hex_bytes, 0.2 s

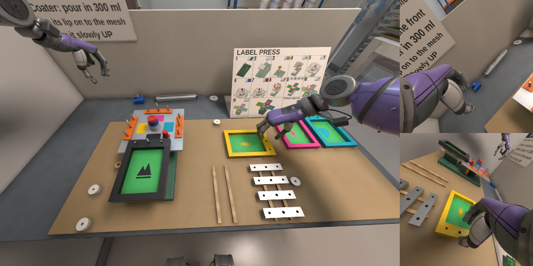R 269 397 323, 0 100 0, -98 0 20, 39, tips 15 20 124, 24 74 125, 6 74 125, -10 41 66. L -363 232 467, 0 100 0, -22 0 -98, 38, tips 15 -20 125, 24 -74 125, 6 -74 126, -10 -41 66. Base. Head -3 50. Camera 463, 0 76 65, 100 0 0

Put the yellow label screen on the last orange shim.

8008038227F88005F6973800800800800800800800800800800800800800800800800800800994800800800800800800800800800800800800800800800800800
